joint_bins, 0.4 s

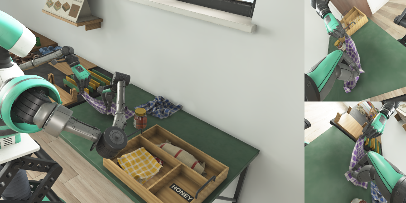R joints 54 41 -44 108 84 -80 -38, 456 -79 138, 4 0 -100, 5 100 0, 0, tips 15 39 125, 16 53 126, 7 45 63, -10 43 56, -22 41 51. L joints 46 47 -33 110 87 -84 -43, 449 140 139, 3 0 -100, -8 100 0, 0, tips 15 -37 125, 17 -52 126, 6 -45 63, -10 -43 56, -22 -42 51. Torso joints 238. Base. Camera -244 -1034 888, 62 58 -52, 70 -71 5

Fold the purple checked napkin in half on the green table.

138 135 138 150 129 119 163 1 128 128 128 128 128 128 128 128 128 128 128 128 128 128 128 140 133 137 142 134 119 154 0 128 128 128 128 128 128 128 128 128 128 128 128 128 128 128 128 128 128 128
